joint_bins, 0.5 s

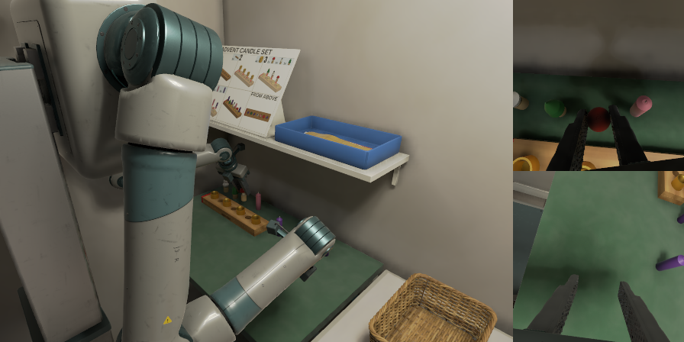R joints -20 8 11 124 40 -96 -92, 336 -213 97, 18 47 -87, 98 1 21, 59. L joints 11 19 -21 96 5 -74 35, 622 280 75, 49 10 -87, 21 -98 0, 32. Torso joints 915. Base. Camera -149 -649 705, 61 68 -41, 74 -67 0

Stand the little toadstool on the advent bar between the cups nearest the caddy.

128 128 128 128 128 128 128 117 123 102 133 135 84 97 171 0 128 128 128 128
